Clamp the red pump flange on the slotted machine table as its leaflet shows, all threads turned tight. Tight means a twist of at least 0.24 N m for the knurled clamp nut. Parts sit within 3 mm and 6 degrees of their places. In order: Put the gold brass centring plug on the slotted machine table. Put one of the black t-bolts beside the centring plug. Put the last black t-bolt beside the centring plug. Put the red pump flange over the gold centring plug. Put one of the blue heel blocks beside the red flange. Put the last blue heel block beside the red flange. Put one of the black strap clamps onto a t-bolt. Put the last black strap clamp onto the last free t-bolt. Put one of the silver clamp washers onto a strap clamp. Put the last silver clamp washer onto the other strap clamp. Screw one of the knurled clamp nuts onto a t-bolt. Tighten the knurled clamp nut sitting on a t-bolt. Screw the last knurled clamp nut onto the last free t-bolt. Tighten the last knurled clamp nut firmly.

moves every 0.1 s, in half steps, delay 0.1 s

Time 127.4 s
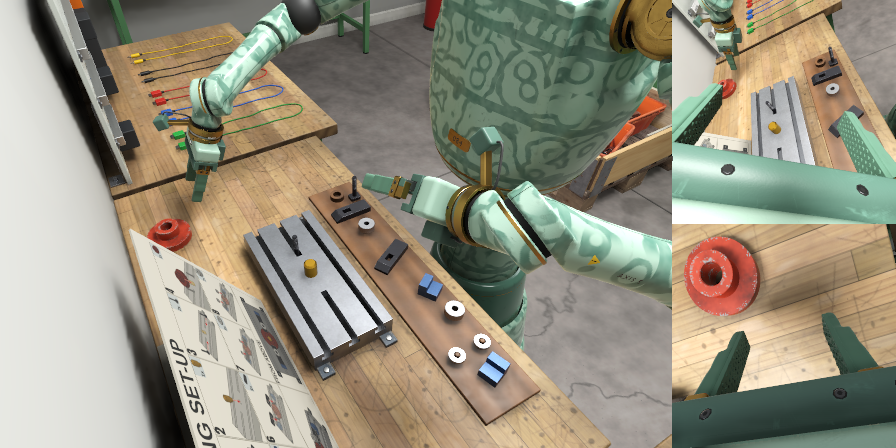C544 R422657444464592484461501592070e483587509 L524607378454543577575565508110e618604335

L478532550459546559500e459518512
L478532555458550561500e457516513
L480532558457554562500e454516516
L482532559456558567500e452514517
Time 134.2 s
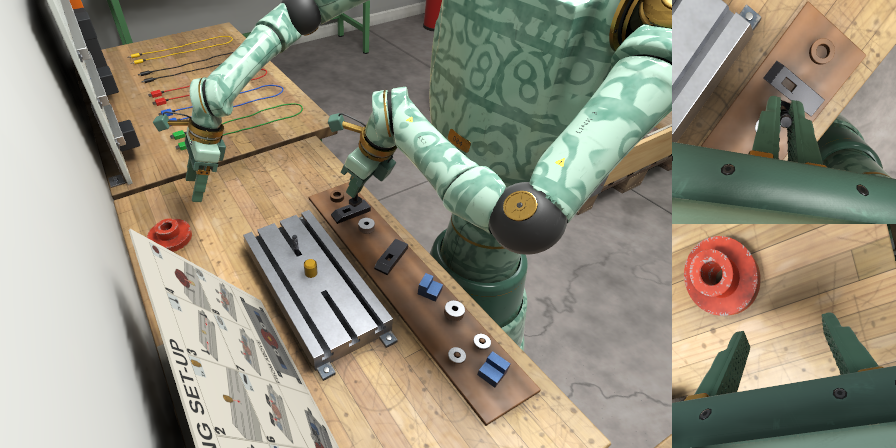C544 R422657444464592484461501592070e483587509 L510649426469593520552499586009e567601352

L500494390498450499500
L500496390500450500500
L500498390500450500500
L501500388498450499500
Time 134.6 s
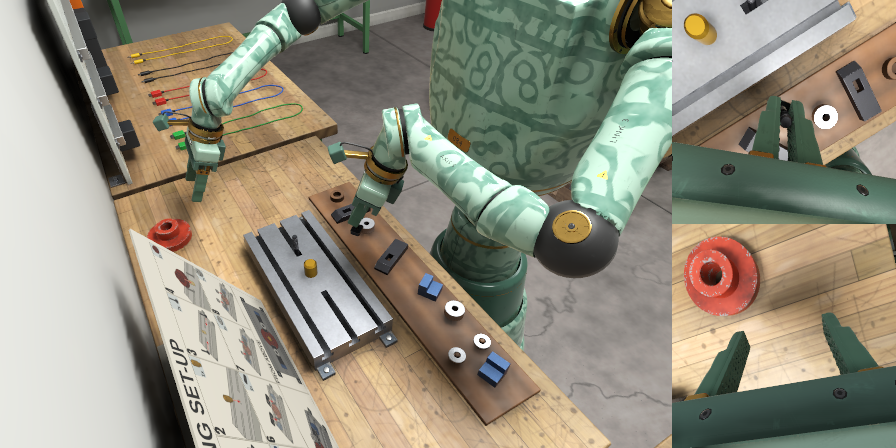C544 R421657444464592484461501592070e483587509 L509648403464593508518499598009e576598342

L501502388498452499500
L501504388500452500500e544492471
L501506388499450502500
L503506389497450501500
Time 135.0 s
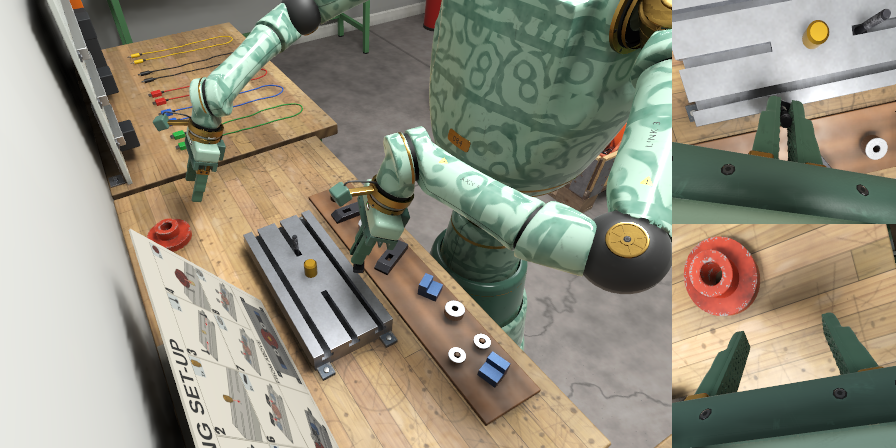C544 R421657444464592484461501592070e483587509 L509649383464593497487499599009e583596336

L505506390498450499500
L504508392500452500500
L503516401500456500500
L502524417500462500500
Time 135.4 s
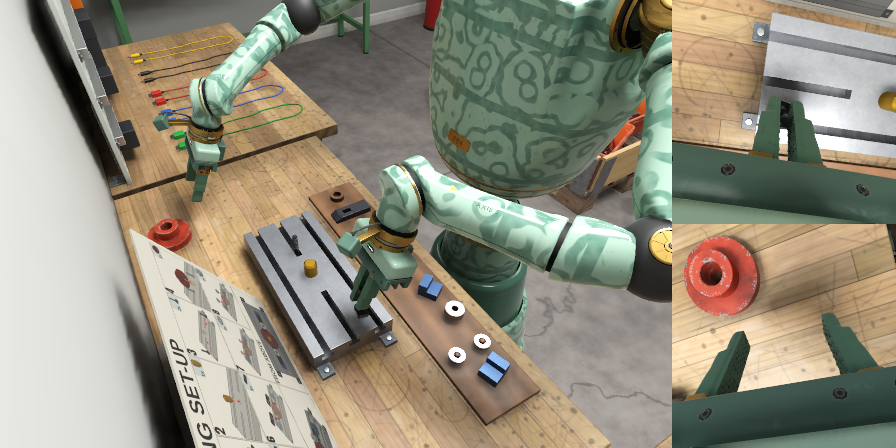C544 R421657444464592484461501592070e483587509 L510651360468593484453499588009e590593332

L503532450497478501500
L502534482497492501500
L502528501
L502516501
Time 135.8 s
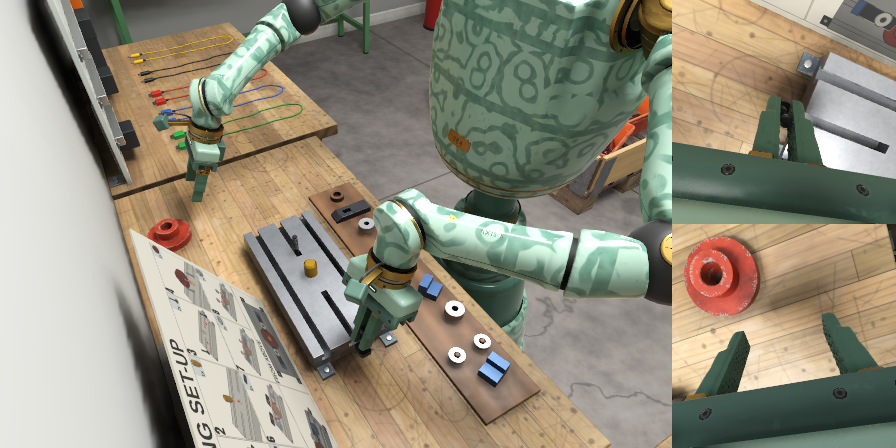C544 R421657444464592484461501592070e483587509 L510657348471593478438500579009e592595332

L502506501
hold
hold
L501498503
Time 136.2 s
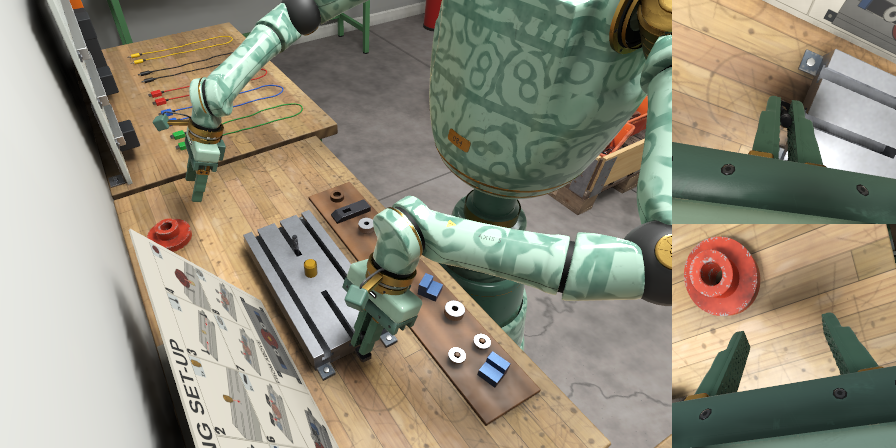C544 R421657444464592484461501592070e483587509 L510659348471593478438500579009e592595333

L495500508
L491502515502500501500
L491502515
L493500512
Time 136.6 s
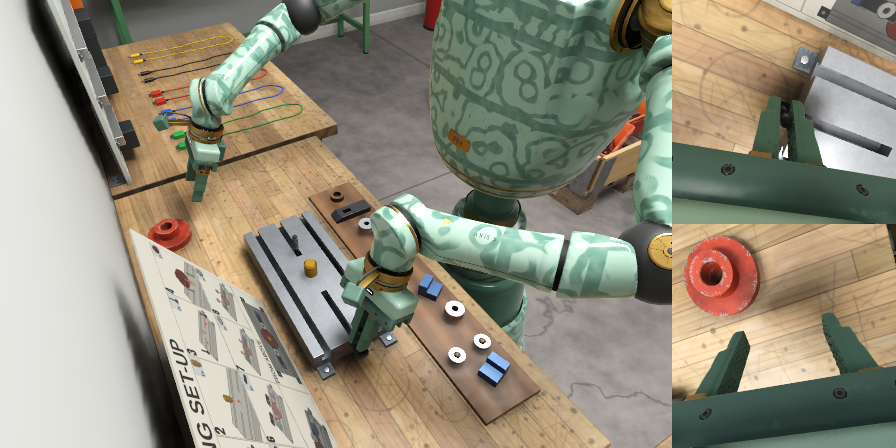C544 R421657444464592484461501592070e483587509 L509660350471593478438499579009e590596333

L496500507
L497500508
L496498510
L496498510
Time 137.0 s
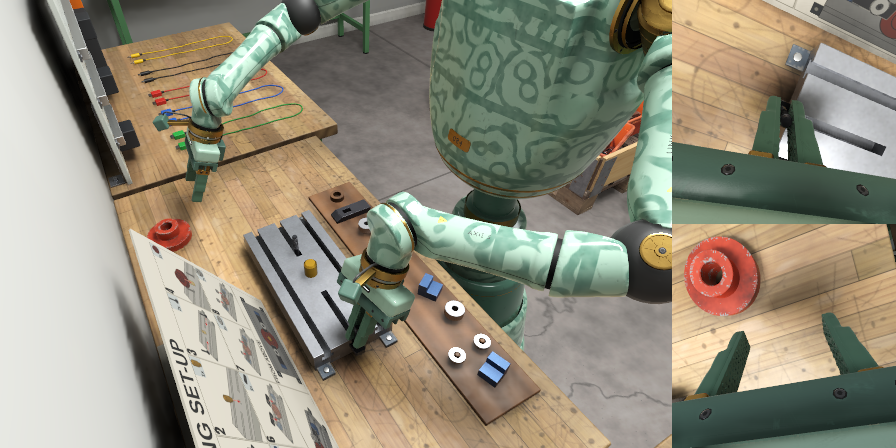C544 R422657444464592484461501592070e483587509 L508660352471593478438499579009e589597334

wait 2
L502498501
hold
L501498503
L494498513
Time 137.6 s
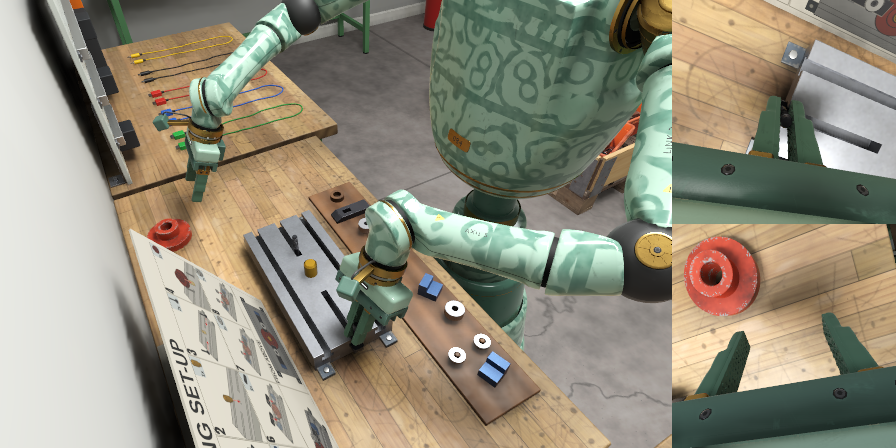C544 R421657444464592484461501592070e483587509 L507660353471593478438499579009e588597335

L487498525
L481498535
L476498542
L475498544
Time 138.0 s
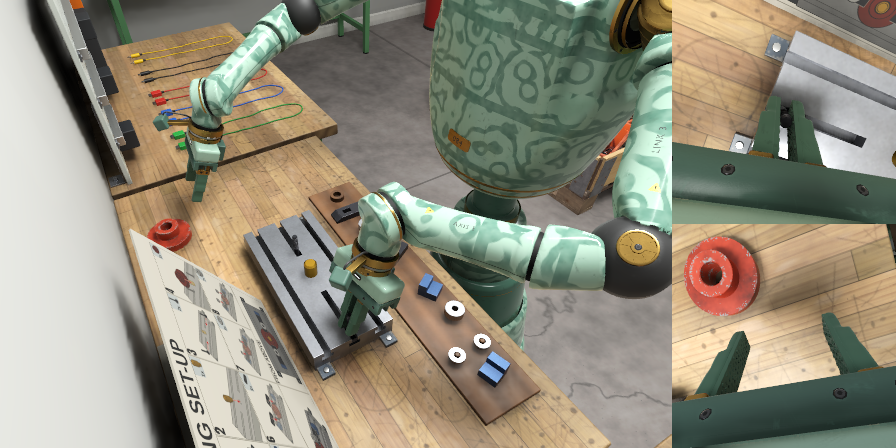C544 R421657444464592484461501592070e483587509 L503660359471593478438499579009e583598338

L477498545
L478498543
L477498545
L478498543
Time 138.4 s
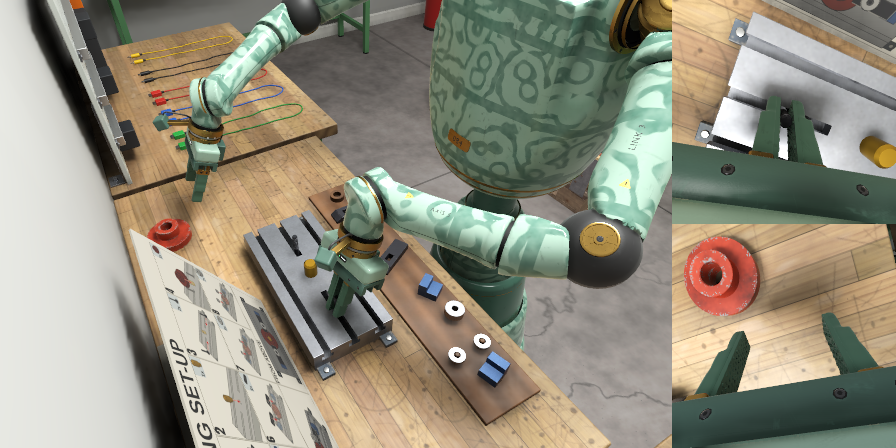C544 R421657444464592484461501592070e483587509 L499660367471593478438499579009e578600342

L480498539
L485498531
L489498521
L494498510
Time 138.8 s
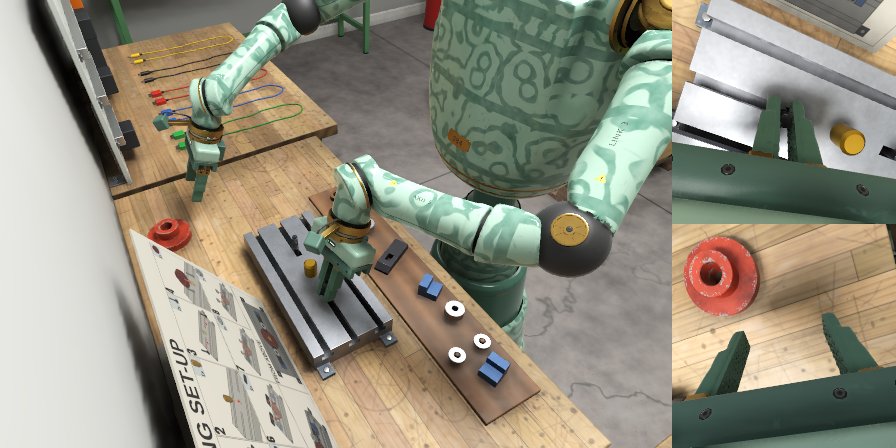C544 R421657444464592484461501592070e483587509 L495660374471593478438499579009e573601347

hold
L501498503
hold
L501498503500500500512
hold
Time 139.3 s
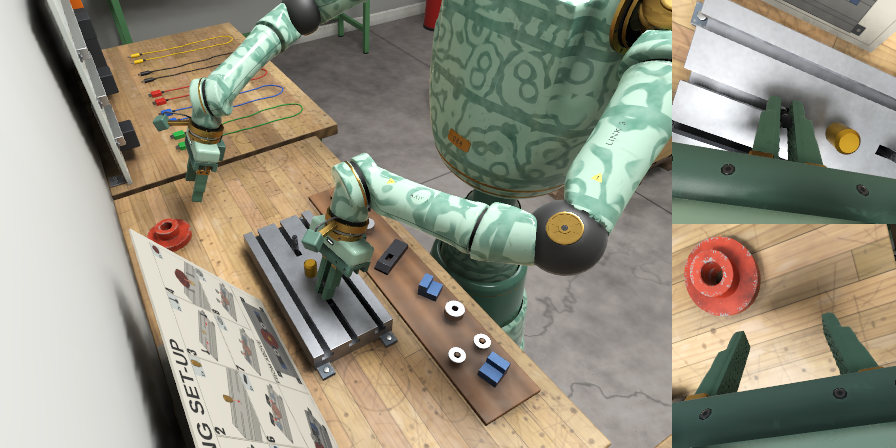C544 R421657444464592484461501592070e483587509 L495660375471593478438500579008e571601348

hold
hold
L501496498
L500482500
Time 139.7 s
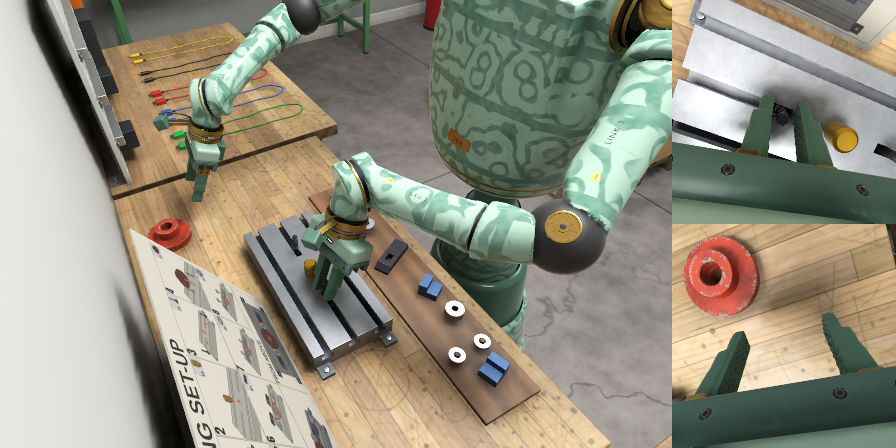C544 R421657444464592484461501592070e483587509 L495660375471593478438500579020e571601348

L501462498500500500503
L508438495
L517426487501498498507
L540436466501496498500
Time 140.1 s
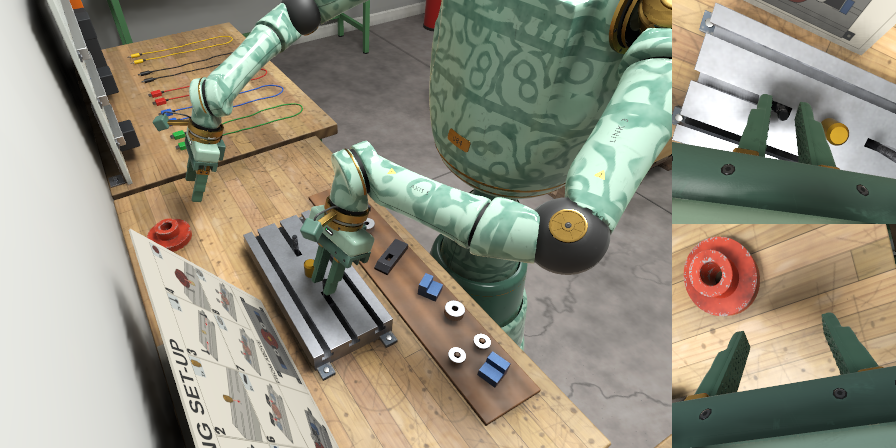C544 R421657444464592484461501592070e483587509 L495653375471593478438500579023e571599346

L564458443501494498507
L579476429501494498500
L585486423502492497505
L585492423502492497500
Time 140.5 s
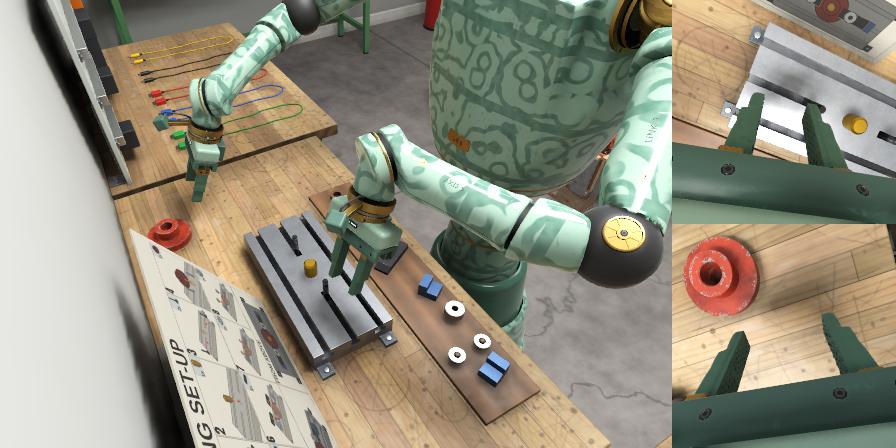C544 R422657444464592484461501592070e483587509 L508642363473594478435499576043e586592333

L585494423502492497505
L587498424502492497500
L587500424502492497500
L585504423501492498500
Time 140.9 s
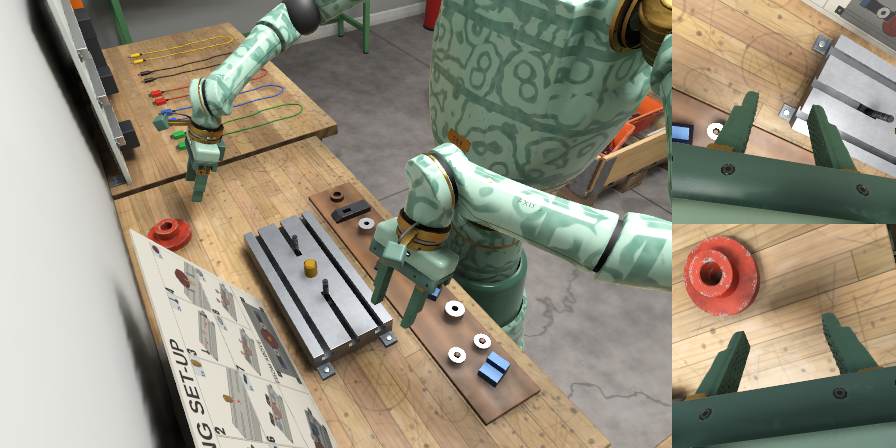C544 R421657444464592484461501592070e483587509 L523641349475594478431499573047e601588326

L584506425501492498500
L580508427502492497500
L573508435501494498503
L557506450501496498500
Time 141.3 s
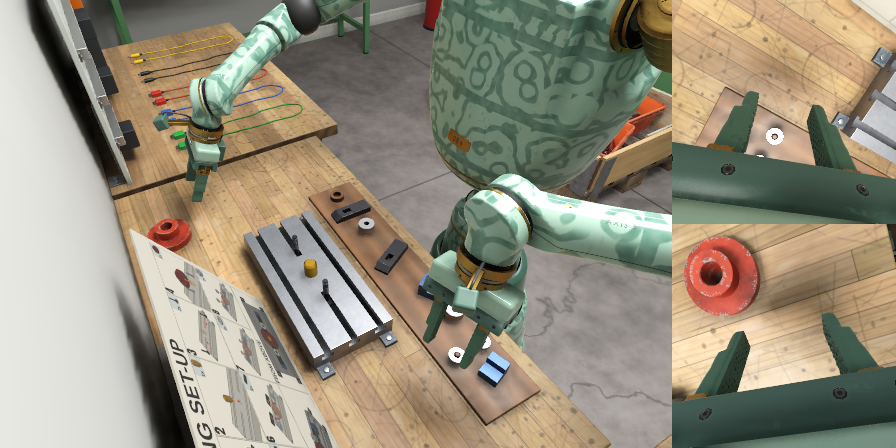C544 R422657444464592484461501592070e483587509 L541643333478595478427499569047e621579322

L539504468
L518500483500498500500
L506500494500498500500
hold
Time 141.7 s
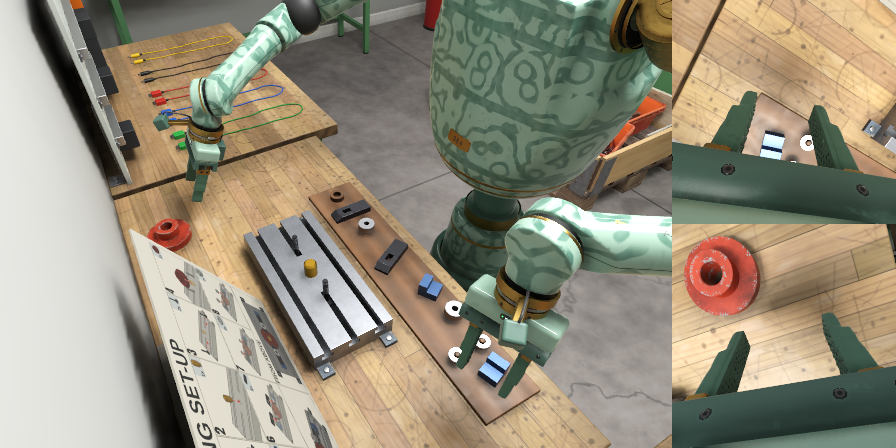C544 R422657444464592484461501592070e483587509 L549644326479595478426499567050e630574322

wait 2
R500498500
R500496500e496498502 Le500506500
Re494504506 L502496501e501510498
Re491512511 L502498501e502514497
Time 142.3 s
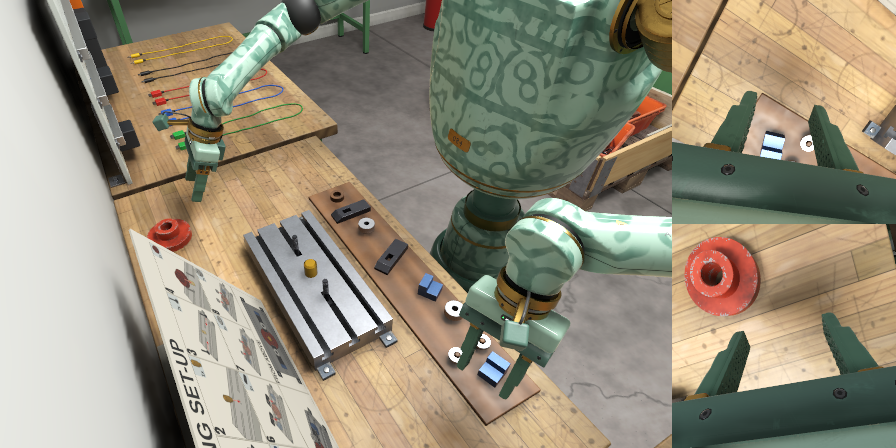C544 R421656444464592484461501592070e483587509 L549644326479595478426499567050e630575322

Re491518511 Le502518497
Re491520511 Le502520497
R500498500e491520511 L500498500e502520497
Re492518509 Le500518496
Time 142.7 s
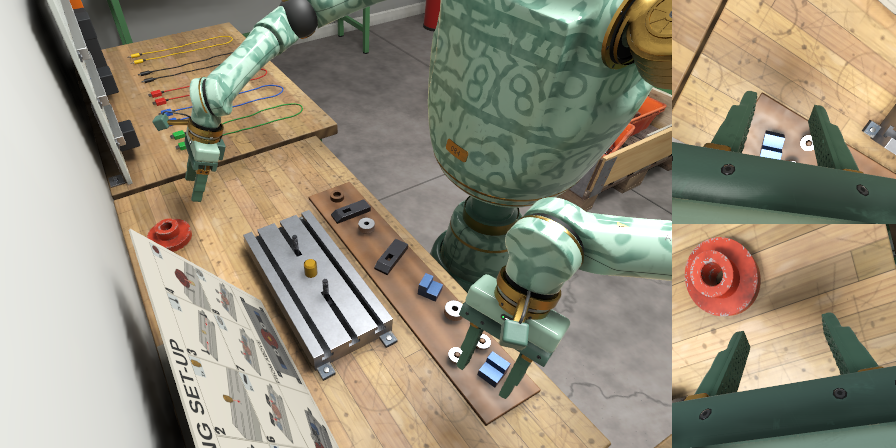C544 R421657444464592484461501592070e482590511 L549644326479595478426499567050e630578321

R500500500e494514506 Le499514497
hold
hold
hold
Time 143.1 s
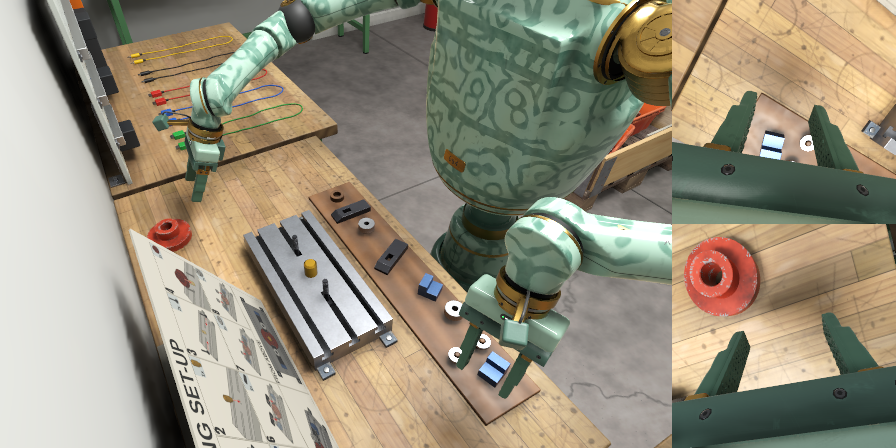C544 R421657444464592484461501592070e480593513 L549643326479595478426499567050e631580321

hold
hold
R496498488499498502500
R489496472501496503500
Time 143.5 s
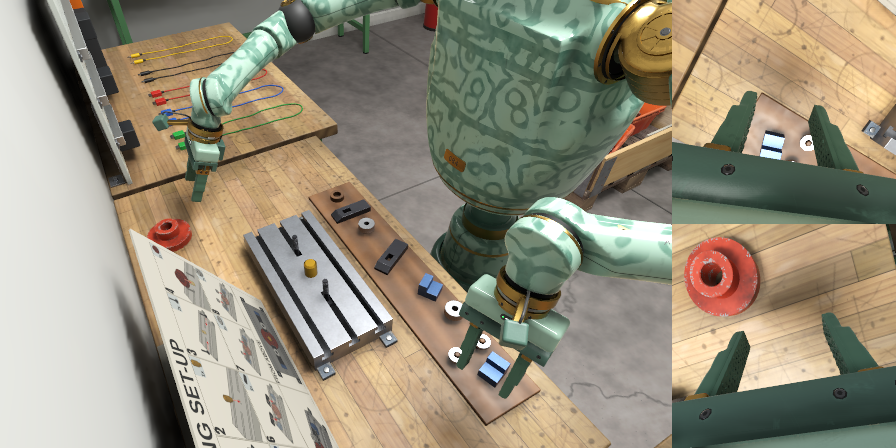C544 R421657444464592484460501592070e480593513 L549644326479595478426499567050e631580321

R479492450499492506500
R474492432497490508500
R471498425496490507500
R472504428496490507500
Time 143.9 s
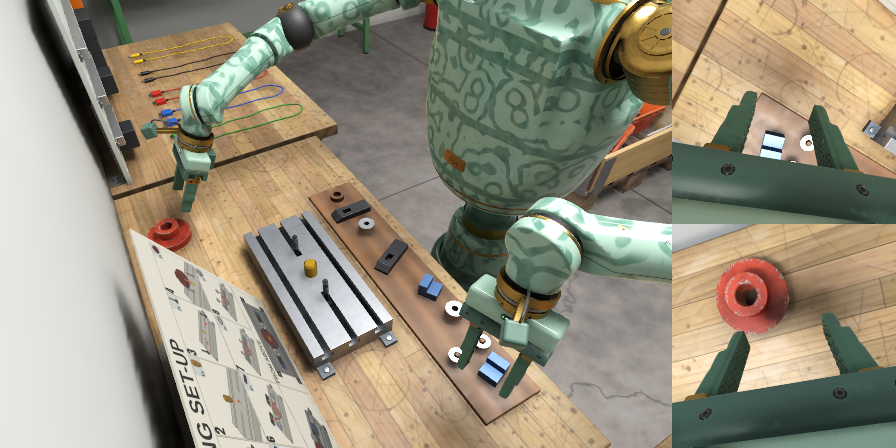C544 R416656431461590480454500589070e480593500 L549644326479595478426499567050e631580321

R477504446496492507500
R484502464499496506500
R492500483500498504500
hold
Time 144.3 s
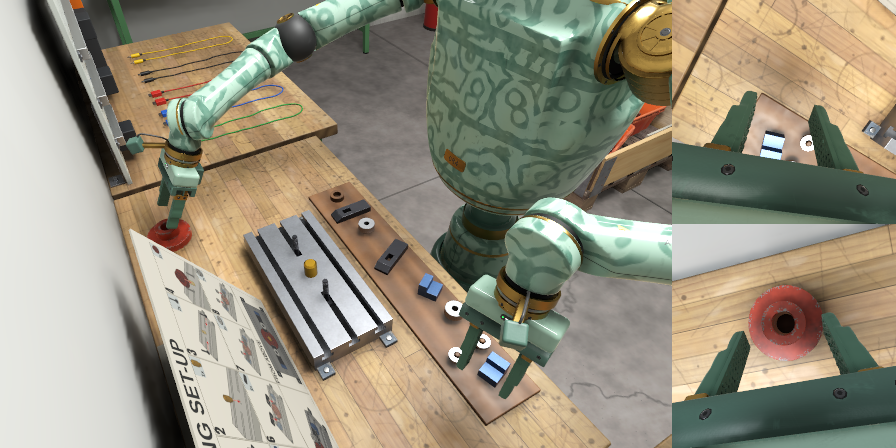C544 R412657423459588477451500587070e481594491 L549644326479595478426499567050e631580321

hold
R502500501
R502502501
R498510499
R496520500
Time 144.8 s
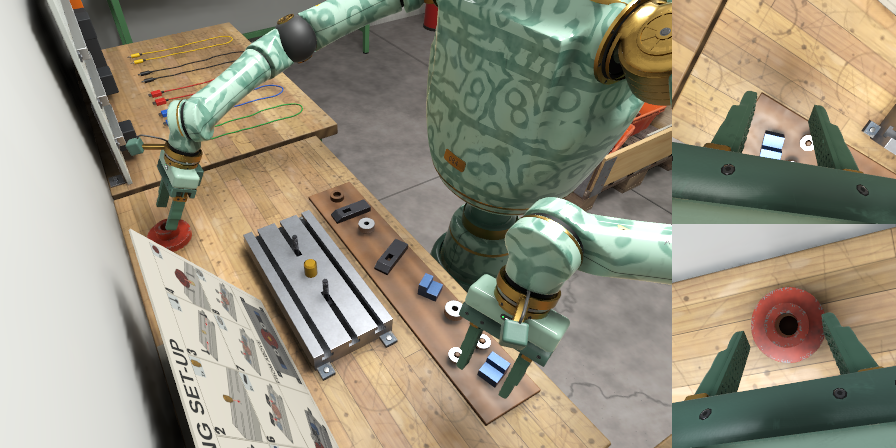C544 R412657422458588477451500587070e481594490 L549644326479595478426499567050e631580321

R495530497
R492534497498500499497
R495530497
R497522498
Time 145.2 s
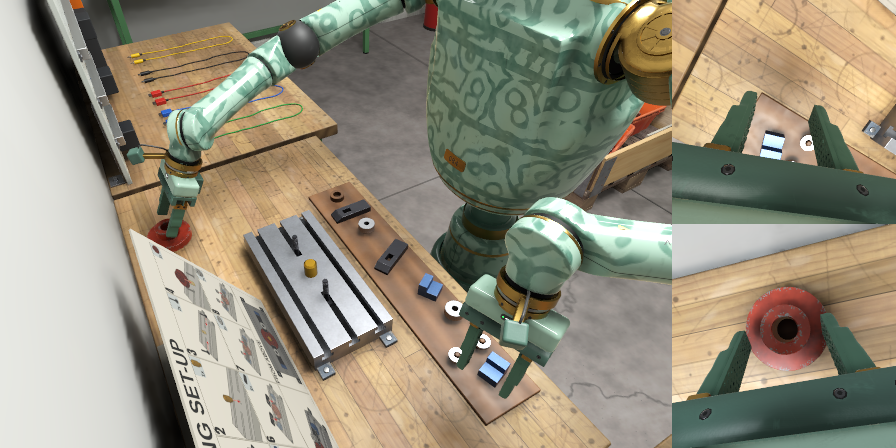C544 R411662422459588477451500587067e482596485 L549644326479595478426499567050e631580321

R500512500
hold
hold
R500498500
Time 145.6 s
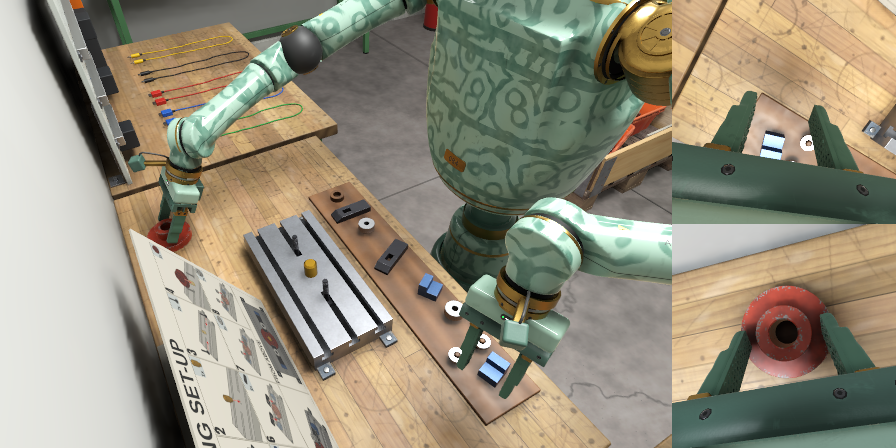C544 R411666422459588476451501587067e483597483 L549644326479595478426499567050e631580321

R500498500500500500460
R500498500500500500460
R500498500500500500460
R500500500500500500490
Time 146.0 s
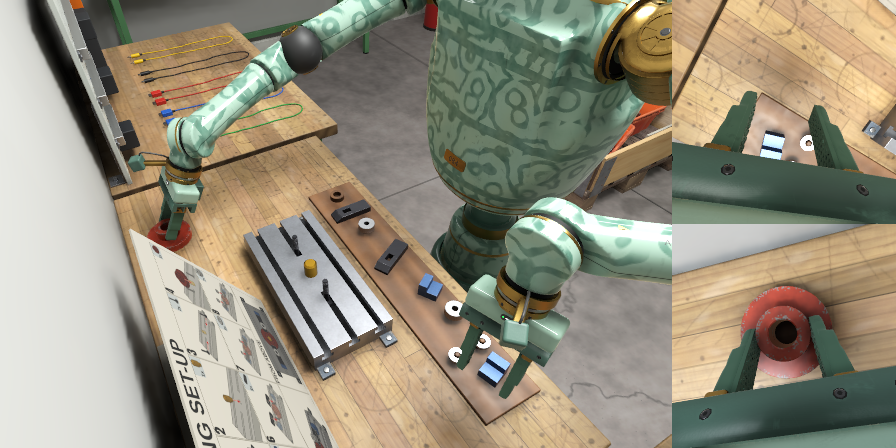C544 R411666422459588476451500587047e483597483 L549644326479595478426499567050e631580321

R500496500500500500490
R500482500500500500490 L500500500
R500460500
R500432500499500502500
R504412500
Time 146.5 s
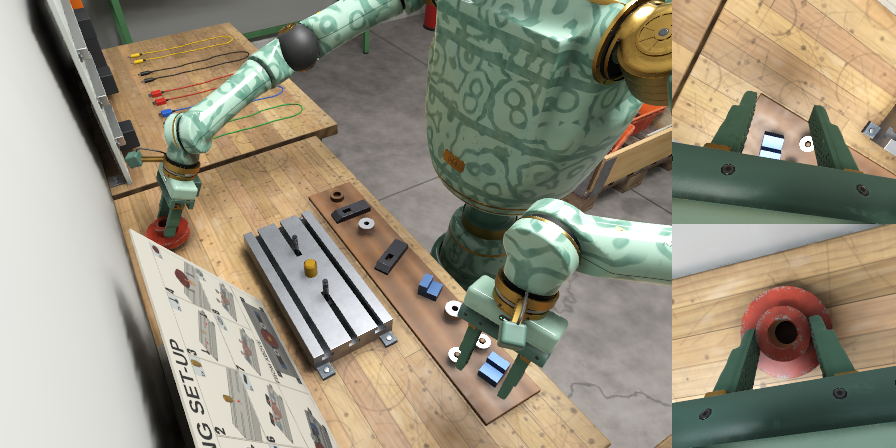C544 R410662422460588477451500587047e483596484 L549644326479595478426499567050e631580321

R506404499
R510408495499498502500
R535424482499492502500e487472529
R567442468499486502500e490480531
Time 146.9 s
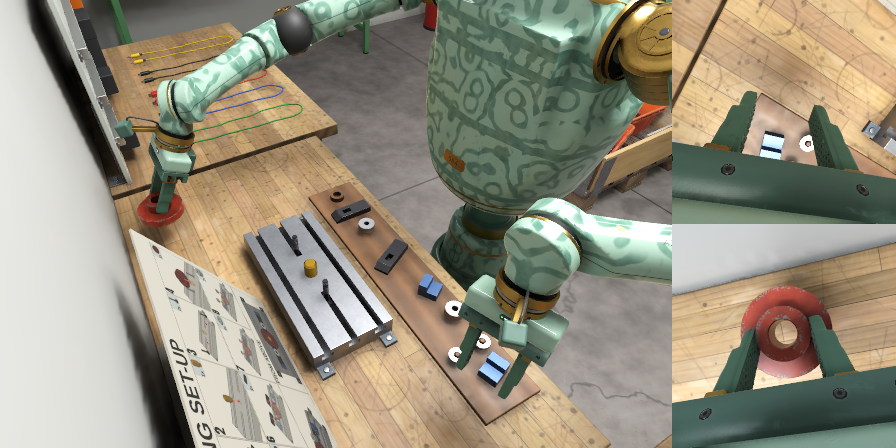C544 R412645421459588477450500587047e479590491 L549644326479595478426499567050e631580321

R593460456499482502500e495492527
R607474453499480502500e498500518
R609484453498478499500e499502509
R608486452498478499500e500502500
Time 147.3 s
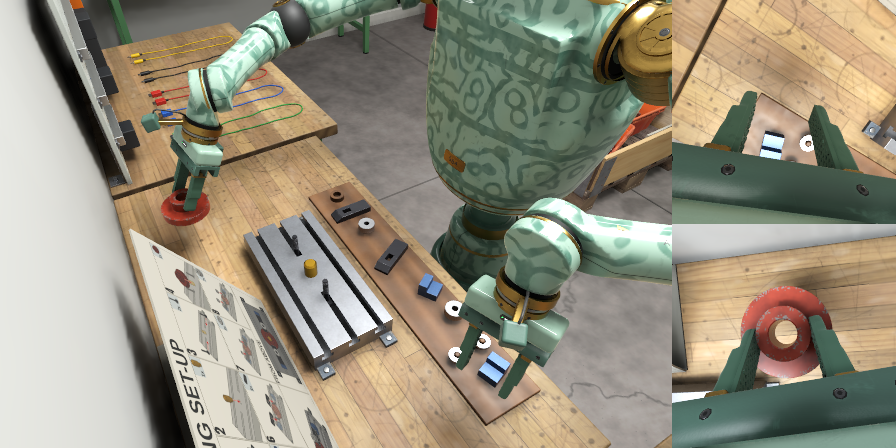C544 R434639412463588471438500578047e478588496 L549644326479595478426499567050e631580321

R608488452498478499500e501504491
R611490451499476502500e503506483
R612494452499476502500e505508477
R612496452498478499500e506508471
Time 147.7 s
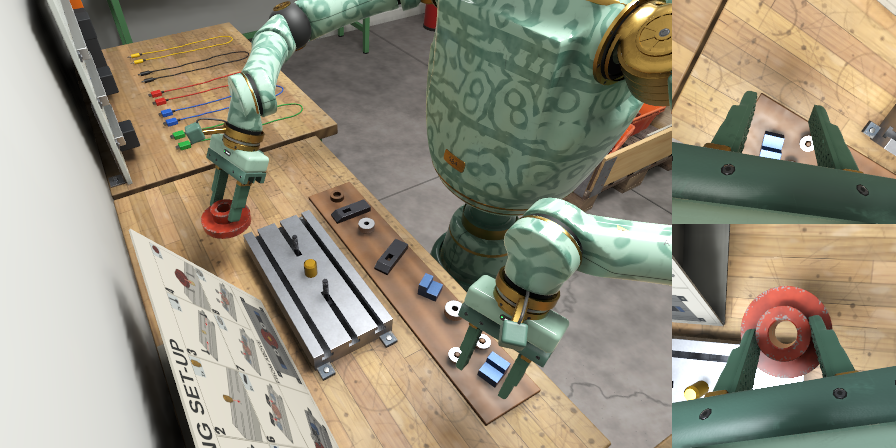C544 R453638403467588466427499569047e478589494 L549644326479595478426499567050e631581321

R609498453498478499500e508510465
R609500453499478502500e510510461
R606502455499478502500e512512458
R598504460500480500500e513512461
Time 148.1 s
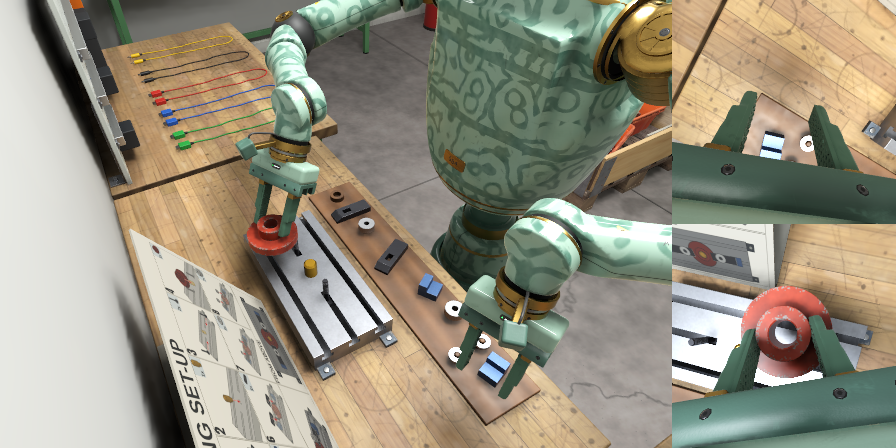C544 R475640393473588462418499557047e480592488 L549644326479595478426499567050e631581321

R573506470498486499500e511512467
R547510482498492499500e510512480
R523510493e506508490
R510506499500498500500e504504498
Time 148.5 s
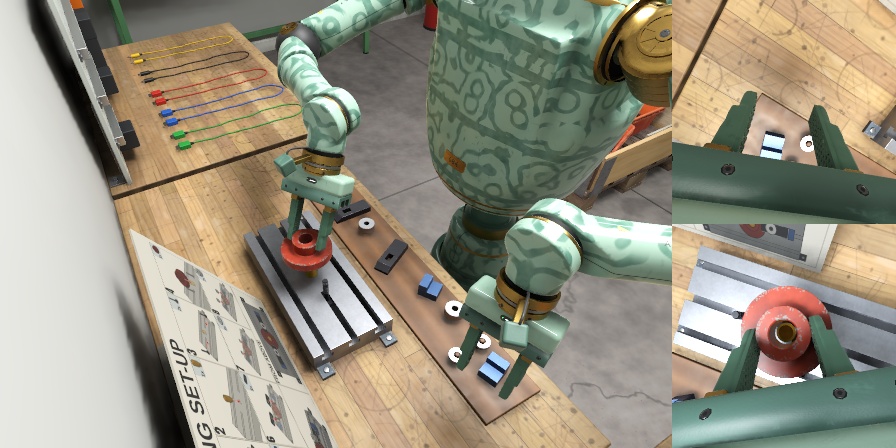C544 R489643387477588459413500549047e483595480 L549644325479595478426499567050e631581321

R502500501e502502501
R501496503e499500502
Re497496501
hold
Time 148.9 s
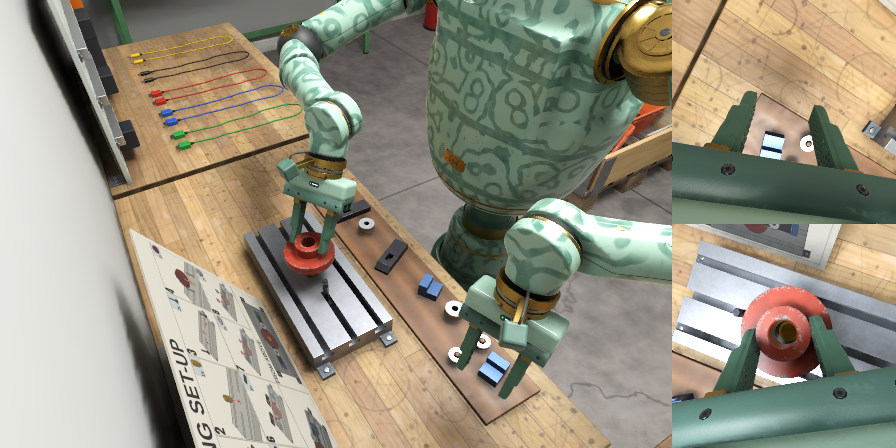C544 R489644387477589459413500549047e484596480 L549644326479595478426499567050e631581321

R502492501497500501500
R502494501
R502494501499500502500
R501496503
